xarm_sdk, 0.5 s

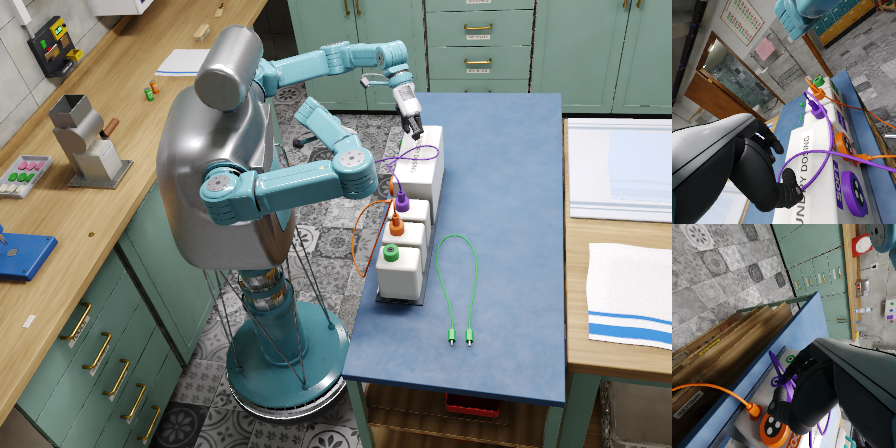R 362 47 1028, 39 -44 -81, 39 88 -28, 3, tips 19 34 106, 18 59 107, 7 45 63. L 508 57 1097, 6 -16 -98, -33 93 -18, 14, tips 17 -26 106, 17 -68 107, 6 -44 74. Base. Camera 454 -1328 2158, -10 71 -69, 99 0 -15
right.set_servo_cartesian([362.4, 47.0, 1028.3, -160.6, 31.0, 166.6])
right.set_gripper_position(28)
right.move_thumb(18.9, 33.9, 106.0)
right.move_index(18.2, 59.2, 107.5)
right.move_middle(6.7, 45.0, 62.9)
left.set_servo_cartesian([507.9, 57.4, 1096.9, -169.8, 0.2, -160.2])
left.set_gripper_position(128)
left.move_thumb(16.8, -26.5, 106.2)
left.move_index(17.4, -67.9, 107.2)
left.move_middle(6.4, -44.0, 73.7)
base.move(0.0, 0.0, 0.0)

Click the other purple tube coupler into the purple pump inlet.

right.set_servo_cartesian([399.9, 78.2, 930.8, -157.9, 29.3, 174.9])
right.set_gripper_position(0)
right.move_thumb(20.4, 56.4, 92.0)
right.move_index(23.2, 37.7, 92.0)
right.move_middle(6.7, 44.5, 63.5)
left.set_servo_cartesian([507.9, 57.6, 1096.9, -169.7, 0.2, -160.1])
left.set_gripper_position(131)
left.move_thumb(17.3, -26.3, 106.0)
left.move_index(17.4, -67.8, 107.2)
left.move_middle(6.5, -44.1, 73.8)
base.move(0.0, -0.1, 0.0)
